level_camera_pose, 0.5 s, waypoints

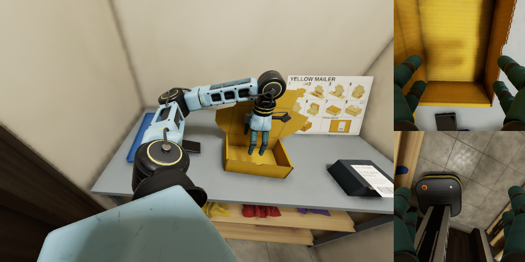R 410 328 -135, -1 100 -1, 37 0 -93, 112, tips 18 -66 131, 19 66 131, -19 66 131, -19 -66 131. L 218 365 361, 5 100 -1, -13 0 -99, 90, tips 19 53 131, 19 -53 131, -19 -53 131, -19 54 131. Base. Head 68 41. Camera 1309, 0 65 76, 100 0 0
R603582216499600499537500407112t500500500i500500500m500500500r500500500 L554591340505600499487500401090t500500500i500500500m500500500r500500500 B500500500 E500500

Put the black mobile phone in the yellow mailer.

R602582216499600500537500407112m500499500 L508592348485599499495498400090
